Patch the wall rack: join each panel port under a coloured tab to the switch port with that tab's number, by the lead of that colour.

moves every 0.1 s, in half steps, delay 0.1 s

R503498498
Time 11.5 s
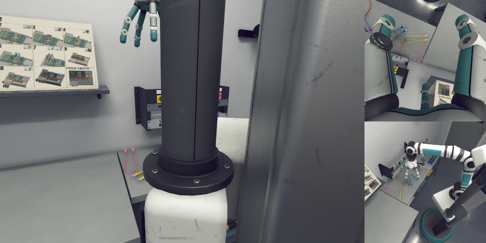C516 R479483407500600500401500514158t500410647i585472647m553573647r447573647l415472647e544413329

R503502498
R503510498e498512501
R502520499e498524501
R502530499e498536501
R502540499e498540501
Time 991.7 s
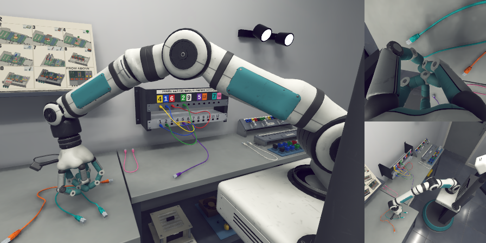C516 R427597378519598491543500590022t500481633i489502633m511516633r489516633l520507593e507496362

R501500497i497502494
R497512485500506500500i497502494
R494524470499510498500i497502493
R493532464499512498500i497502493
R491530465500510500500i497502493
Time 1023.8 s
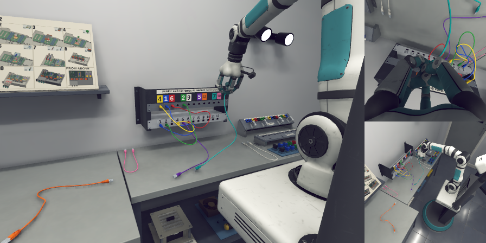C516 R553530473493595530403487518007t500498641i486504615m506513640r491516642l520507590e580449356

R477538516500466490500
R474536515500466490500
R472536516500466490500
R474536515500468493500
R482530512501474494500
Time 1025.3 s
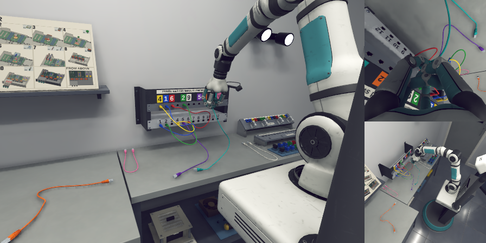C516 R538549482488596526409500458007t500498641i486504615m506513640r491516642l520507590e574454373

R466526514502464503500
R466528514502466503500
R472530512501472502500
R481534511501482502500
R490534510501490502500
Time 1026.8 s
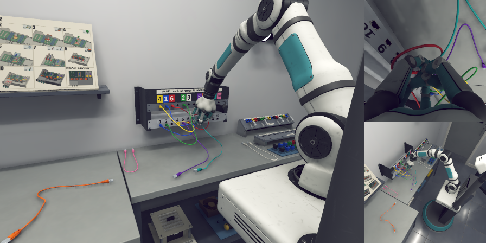C516 R526573492478595521428499431007t500498641i486504615m506513640r491516642l520507590e567465392

R496506512
R496502512
R498502511
hold
hold
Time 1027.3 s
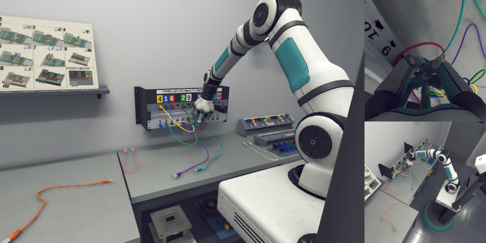C516 R524574495478595521428499431006t500499641i486504615m506513640r491516642l520507590e566468395

hold
hold
hold
R499498503502504499500
R498496504503506498500
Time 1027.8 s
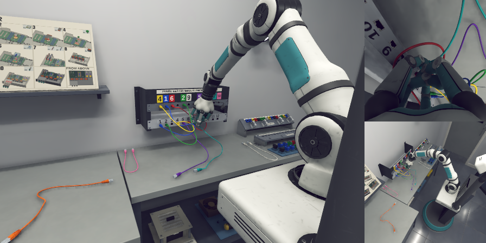C516 R524574495478595522427499431007t500498641i486504615m506513640r491516642l520507590e566468396

R496496505503508498500
R496496505502508499500
R499498506
R501498504
R499498503
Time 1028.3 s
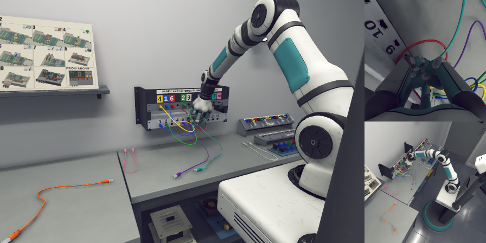C516 R523574497481595524424501435007t500498641i486504615m506513640r491516642l520507590e565468396

R499498503
R501500504
hold
R502502503
R504502502
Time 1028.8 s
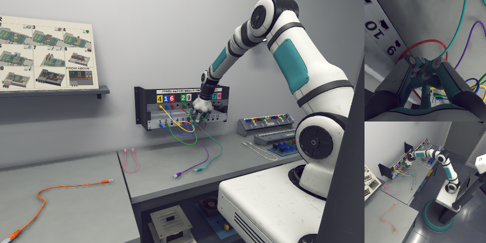C516 R523574498481595524424501435006t500499641i486504615m506513641r491517642l520507590e565469397

R505502504
hold
R507500503
hold
R507498503500502500500
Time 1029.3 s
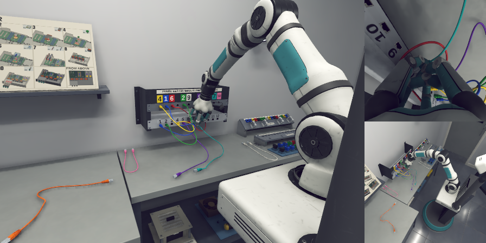C516 R524575498481595524424501435007t500499641i486504615m507512641r492518642l520507590e565469397

R506498501500504500500
R504498502500506500500
R503498501500506500500
R501498502500508500500
R500498500501508502500
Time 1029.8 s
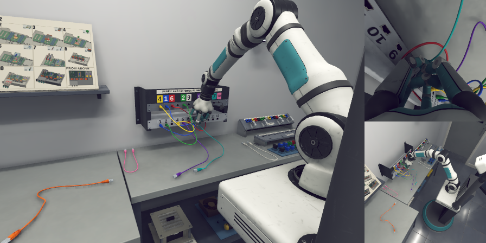C516 R524575499482595525422501438006t500500640i486504615m507512640r493518642l520507590e565469397

R500498500501508502500
R497498499500510500500
R497498499500510500500
R496498501500508500500
R497496502500508500500
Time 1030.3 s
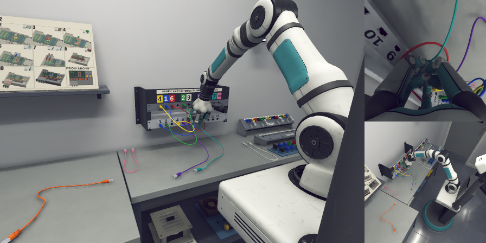C516 R524575498484595526417501444006t500500640i486504615m507512641r493519642l520507590e564469397

R497496502503510501500
R496496501503510501500
R494496502501508502500
R495496503500506500500
hold
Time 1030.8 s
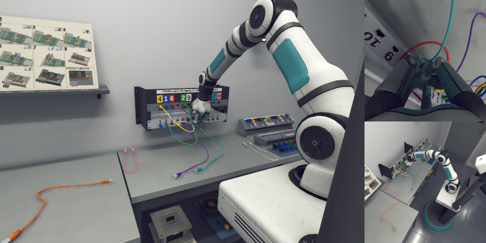C516 R523575498486595527413501450006t500499640i486504615m507511640r494518642l520507590e563469396

hold
hold
hold
R498494504502500499500
R499494503502500496500
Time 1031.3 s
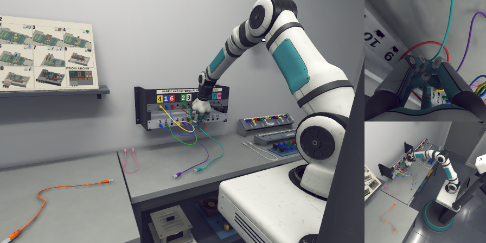C516 R523575498487595527413502451006t500500640i486504615m507512641r494518642l520507590e563469396

R501494502501500494500
R500494500500498493500
R502494499500498493500
R503496498501498494500
R504496499
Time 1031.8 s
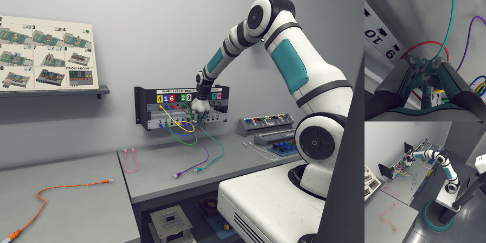C516 R523575498491596527414506450006t500500640i486504615m507512641r493518642l520507590e562469396

R506498501
hold
R506500501
R506500501
R506500501500502500500
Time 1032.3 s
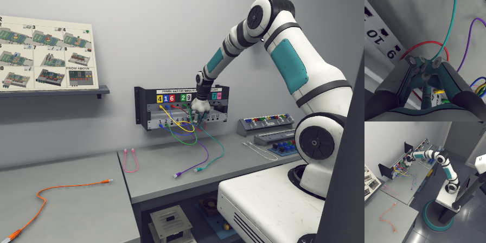C516 R524575498492596527414508449006t500500640i486504615m507512640r494519642l520507590e562469396

R504498502500504500500
R501498502500504500500
R501498502500506500500
R501498502500506500500
R499498503500506500500
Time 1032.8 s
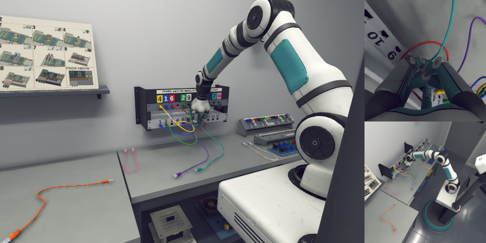C516 R524575498493596527413508452006t500500640i486504615m507511640r494519642l520507590e562469396

R498498501500508500500
R497498502501510502500
R497498502501510502500
R497498502500508500500r499489496
R495498503502508499500m496492495
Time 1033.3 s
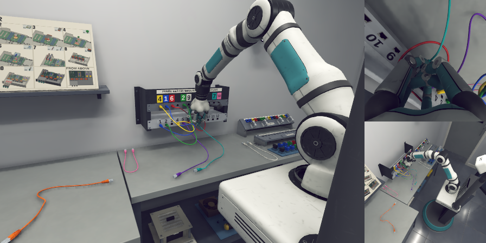C516 R523575498495596528410507457006t500500640i486504615m507511640r495519642l520507590e561470396

R495500503502510499500t500515487
R494500502500510500500t500515488r498490497
hold
hold
hold
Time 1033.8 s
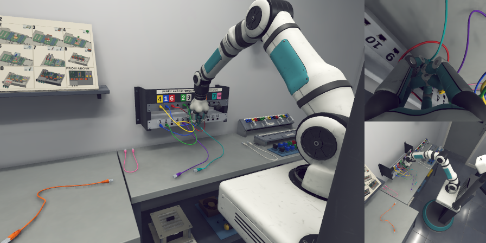C516 R523575498497596528408508463006t500499641i486504615m508511641r496519642l520507590e561470396

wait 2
R495498503502502503500
R495498503502502506500
R495496503503502508500
R495494503503500508500
R497494502504500507500
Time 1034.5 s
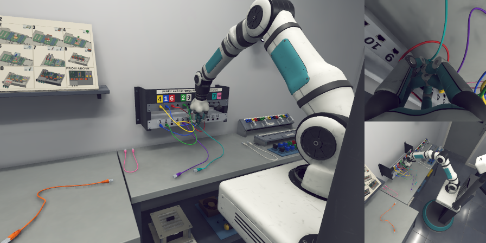C516 R523575498494596528407505463006t500500641i486504615m508511641r495519642l520507590e561469396

R494494502504500507500
R494494502506502506500t500515488
R494492502t500515488m496492495r499491497
R492492503505502504500t500514488
R492490503507502503500
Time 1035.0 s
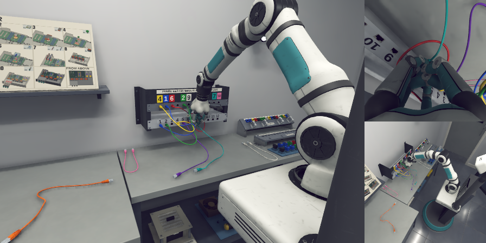C516 R523575497490595531407502464006t500499642i486504615m508510641r494518642l520507590e562468394

R492490503508502504500r500492497
R493490504508500504500
R494490506508500504500
R493490507507500503500
R492488506509500503500
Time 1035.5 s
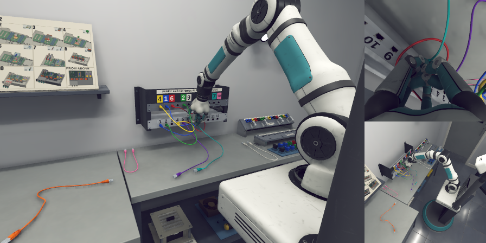C516 R522574497489593534406502465006t500499642i486504615m508510641r494518642l520507590e563466393

hold
R493490507
R493492507504500502500
hold
hold
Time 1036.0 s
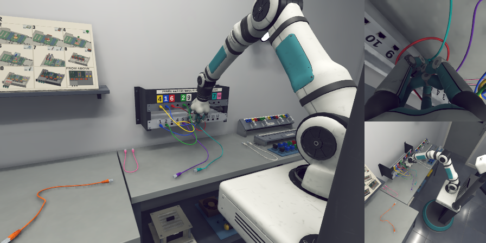C516 R522573497488592538406502466006t500499642i486504615m509509641r494518642l520507590e563465391

hold
R494494506
R496494505
R498494501
R500496500501500502500
R501496497
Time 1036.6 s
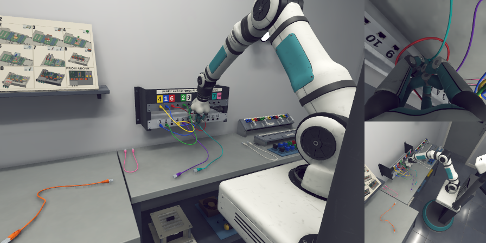C516 R522573497488591539406502466006t500498642i486504615m509509641r494518642l520507590e563465391

R502498496
R503498493
R504498492500500500500t500514489m496492495
R506498491
R506498491t500513490r499491497
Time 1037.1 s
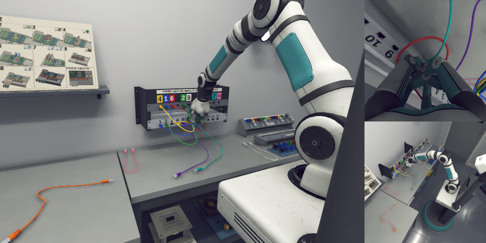C516 R522573496488591539406502466006t500499641i486504615m508510641r494518642l520507590e564464390

R506498491m496491494
R504498492
Rt500512490
hold
hold
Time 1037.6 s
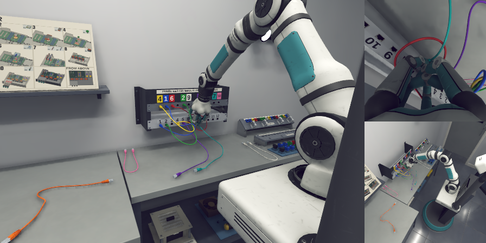C516 R523573494488591539406502466006t500499642i486504615m508510641r494518642l520507590e564464389

hold
hold
R504492495
R504486492499500498500
R505480489497500499500
R507476488497500499500
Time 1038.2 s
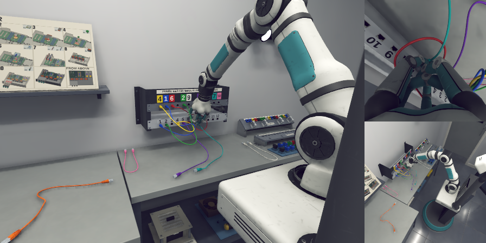C516 R523572494488592538406502466006t500499642i486504615m508510641r494518642l520507590e564463388

R508474487496500498500
R509472484494500499500
R506470484494500499500
R510466483
R512464482496500501500
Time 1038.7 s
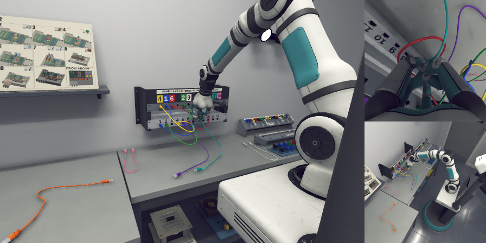C516 R525566490489593535406502466006t500499642i486504615m508510641r494518642l520507590e566460384

R514462481496500501500
R517462479494502499500
R521464474494504499500
R529472471496504501500
R535480469496506501500
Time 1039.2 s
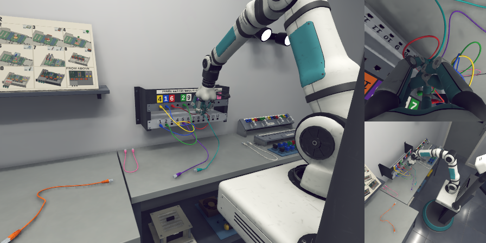C516 R528557486490594531406501466006t500499642i486504615m508510641r494518642l520507590e569457378

R539490469496508501500
R544502468494508499500
R549512469496510498500
R550518474497512499500
R551524480497514499500
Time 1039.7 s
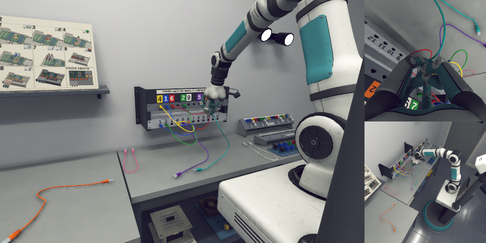C516 R537555477492596528404500472006t500499642i486504615m508510641r494518642l520507590e574453371

R554530490497518499500
R552536501497520499500
R550540510494522499500
R547542516494522499500
R548544521497522499500
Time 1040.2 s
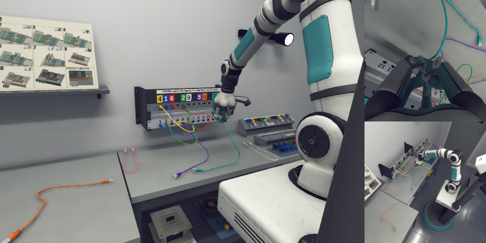C516 R552564475497597526401500490006t500499642i486504615m508510641r494518642l520507590e576454373

R548546521497522499500
R548544521497522499500
R545544523498522501500
R542544522498522501500
R541546521497520499500
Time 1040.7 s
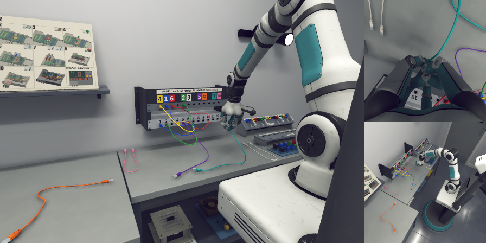C516 R564577482502597523401499510006t500499642i486504615m508510641r494518642l520507590e577458384

R537546523497520499500
R533546524498520501500
R526544524498520501500
R523546523497520499500
R521546524497518499500
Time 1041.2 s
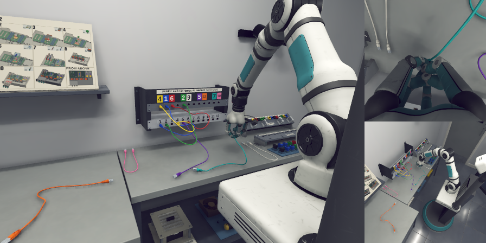C516 R573589488505598519404499529006t500499642i486504615m508510641r494518642l520507590e578466395

R517544522498516501500
R515542519499516503500
R513538515500512500500
R510534510500508500500
R504528507500506500500
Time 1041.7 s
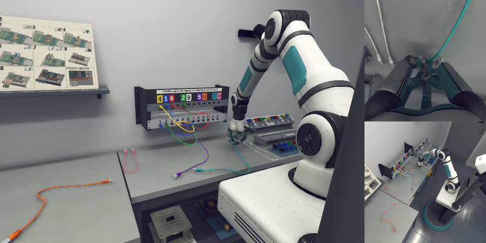C516 R577601494507598516409499542006t500499642i486504615m508510641r494518642l520507590e579474406

R504524502
R503522501
R503520501
R502516499
R501510497
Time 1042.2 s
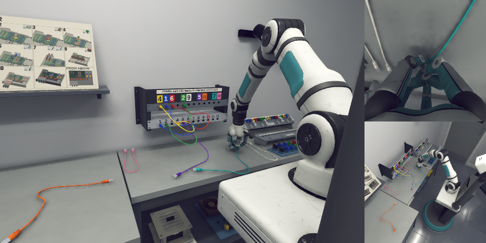C516 R579609495508598516411500545006t500499642i486504615m508510641r494518642l520507590e579479410

R499504498
hold
hold
hold
hold
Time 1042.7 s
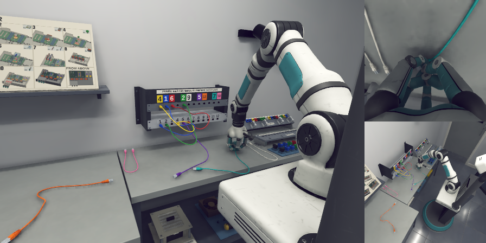C516 R578610495508598516411500545006t500499642i486504615m508510641r494518642l520507590e579480410

hold
R501498497
hold
R499498498
hold
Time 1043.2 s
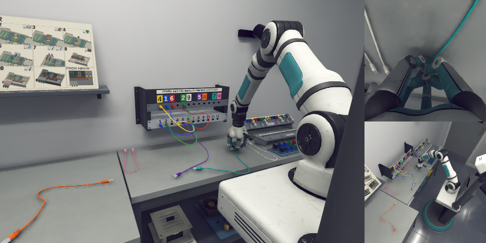C516 R578610495508598516411500545006t500499642i486504615m508510641r494518642l520507590e579480410

hold
hold
hold
hold
hold
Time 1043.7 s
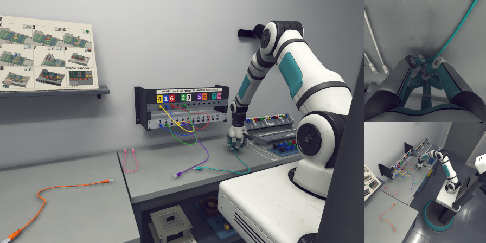C516 R578610495508598516411500545006t500499642i486504615m508510641r494518642l520507590e579480410

Rt500490507m504505500r500499500
Rt500489503r499499501
Rt500489503m504506500r499494501
Rt500488503m503505503r499496502
Rt500488502m501502502r499499501
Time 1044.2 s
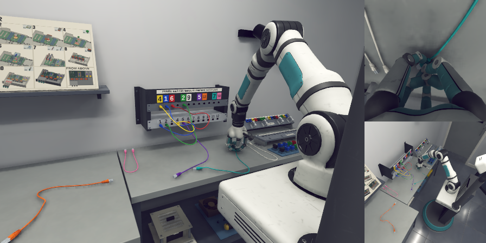C516 R578610495508598516411500545015t500489645i486504615m511514641r493516643l520507590e579480410

Rt500488502m500500502
Rt500488501r500502500
Rt500488501m499499500
Rt500489501
Rt500489500
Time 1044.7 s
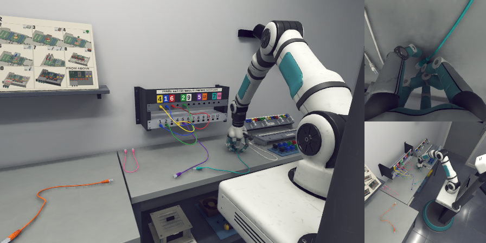C516 R578610495508598516411500545027t500473647i486504615m512515643r492516644l520507590e579480410

Rt500492499
hold
Rt500497499
R503498498500502500500t500498500m499499501r500500501
Rm498498501r499499501
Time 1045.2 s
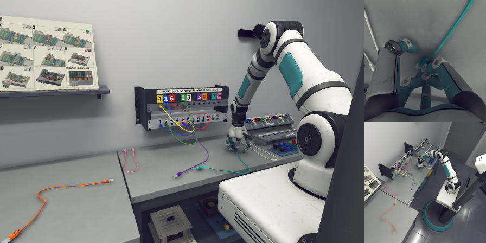C516 R578610495508598516411500545034t500462647i486504615m512515643r493516644l520507590e579480410

Rm497497501r499498502
R501496497m498498501
R502496496m500500502
R502496496
R503490498m500500501r499499500
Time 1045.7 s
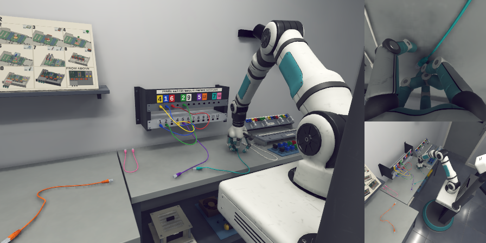C516 R579610495508598516411500546032t500460647i486504615m510513645r491514646l520507590e579479410

R501480497
R499468496m499499501
R499462491500498500500
R497454481502492499500
R494448470502488499500
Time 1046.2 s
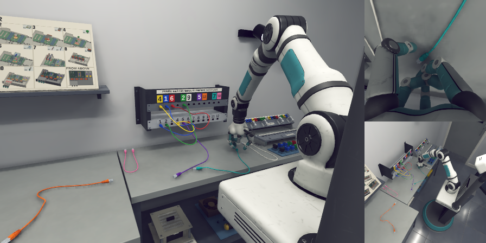C516 R579605494508598516411500546032t500460647i486504615m510513647r490513646l520507590e579476407

R492444467504486499500
R492450467504486499500
R495468479502490499500
R499488491
hold
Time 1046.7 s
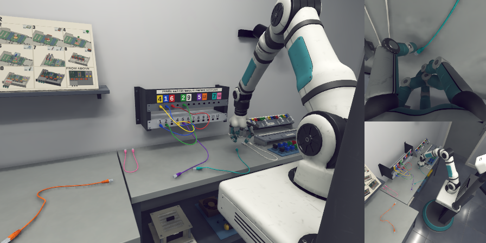C516 R577593487507598520407499536032t500460647i486504615m509513647r490513646l520507590e579466396

hold
hold
R484486470499476498500t500501500i512496515m499499491r501499492l489496529
R468474439498452497500t500510496i566479538m496495479r504494480l438479562
R461466425498440497500t500499496i624460513m502503487r498503488l375459543
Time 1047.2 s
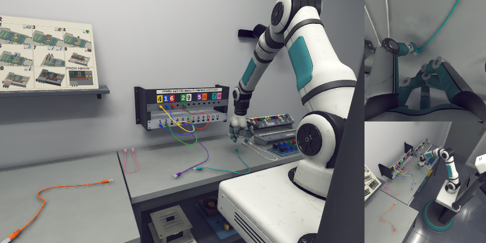C516 R576592485506598519404500529031t500460647i487504618m509512645r491513645l521507593e579465394

R461468428497440495500t500500493i613465496l375459513
R460470430497440495500t500500491
R459472429498440497500t500507490
R456476428499440498500t500510493
R450482430499440498500t500508497
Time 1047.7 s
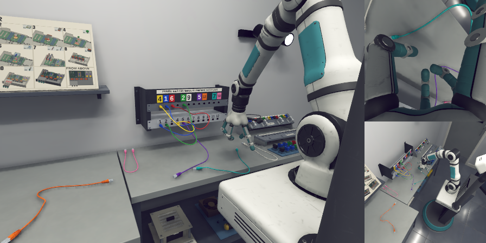C516 R564584466500598519403505474031t500467636i610464632m510515632r489515633l391465632e577455377

R442494433496442498500t500508499
R436506437494444499500t500507500
R432514439493446500500t500506500
R429518442493446500500t500504497m498497498r502496497l501500500
R429520442494446502500t500509493i497501503m495492494r506492493l503501503
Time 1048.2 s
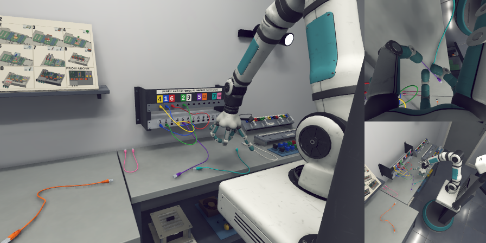C516 R548583448492599514430505429023t500479633i612464630m511515632r489516633l388464630e575452368

R429520442494448502500t500501500i500500499m501501500r499500500l499500499
R430520443495448503500m502503502
R434518448495452503500r497505504
R460510466497470502500i504499496l498499498
R487502487499488503500i504499496
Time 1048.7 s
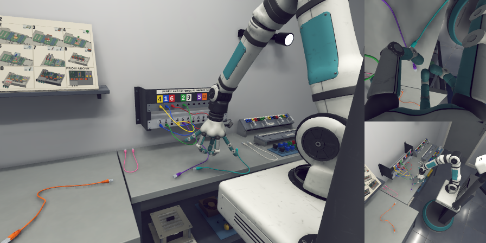C516 R529589433487599504472501404020t500482632i609465633m510515632r489514632l389464631e570453368

hold
R506498501
Ri506498494l496499495
Ri498500501l505502504
Ri496501503l516505513
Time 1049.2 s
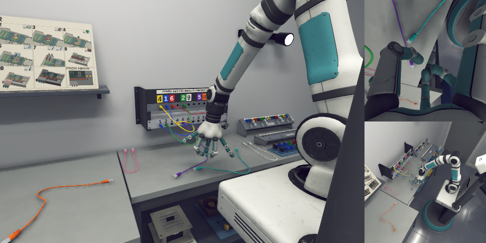C516 R527589431486599503477500403021t500481632i610465632m511515632r489515632l387463629e569453368

Rl513504511
Rl518506512
Rl519506510
Rl519506510
Rl520506508
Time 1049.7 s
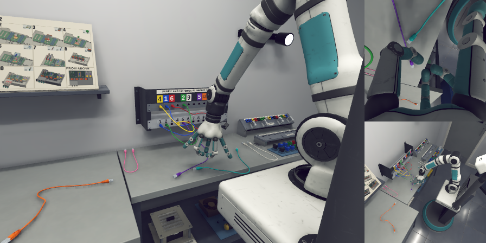C516 R527589431486599503477500403021t500481632i602467639m511515632r489515632l409471646e569453368

Rl521507506
Rl521507505
Rl521507503
Rl521507502
Rl521507500
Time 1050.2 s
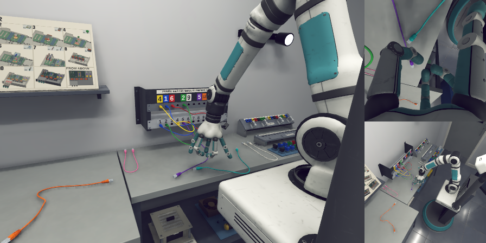C516 R527589431486599503477500403021t500481632i602467639m511515632r489515632l439480655e569453368

Rl521507499
Rl521507497
Rl520507496
Rl520506494
Rl520506493
